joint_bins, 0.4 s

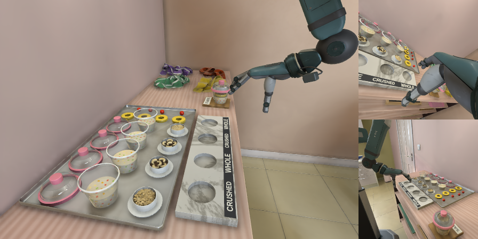R joints -37 80 131 -86 1, 339 231 153, 24 20 -95, 77 56 31, 96, tips 15 -12 123, 21 106 124, 4 106 125. Torso joints 980. Base. Camera -125 596 375, 85 -25 -46, -30 -95 -2

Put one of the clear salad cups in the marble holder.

93 111 99 187 127 255 128 128 128 128 128 128 128 128 128 128 128 128 128
